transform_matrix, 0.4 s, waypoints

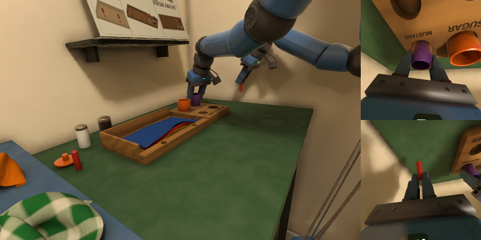R 498 -330 117, 52 -4 -85, 8 100 0, 13. L 634 -158 65, 38 -18 -90, 42 91 -1, 45. Base. Camera 170 531 249, 59 -74 -33, -79 -61 -6
right matrix: -0.850 0.084 0.520 0.498 0.072 0.996 -0.043 -0.330 -0.521 0.001 -0.853 0.117; gripper: 0.013
left matrix: -0.823 0.417 0.385 0.634 0.375 0.909 -0.183 -0.158 -0.426 -0.006 -0.905 0.065; gripper: 0.045
base: 0.000 0.000 0.000

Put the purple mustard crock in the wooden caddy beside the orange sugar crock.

right matrix: -0.851 0.075 0.520 0.498 0.064 0.997 -0.039 -0.330 -0.521 0.000 -0.853 0.117; gripper: 0.008
left matrix: -0.825 0.407 0.392 0.634 0.368 0.913 -0.174 -0.158 -0.429 0.000 -0.903 0.055; gripper: 0.036
